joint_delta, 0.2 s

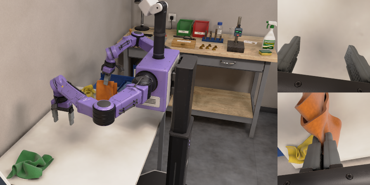R joints 99 41 89 127 -60 -107 120, 402 -79 336, 21 1 -98, 0 100 1, 8. L joints 93 80 89 112 -51 -113 -21, 448 374 314, 0 0 -100, 100 0 0, 80. Torso joints 744. Base. Camera -303 1505 1159, 26 -85 -46, -95 -30 2

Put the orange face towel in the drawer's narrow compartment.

R490645512563504490421492 L499500499501498502500500 T501 B500500500
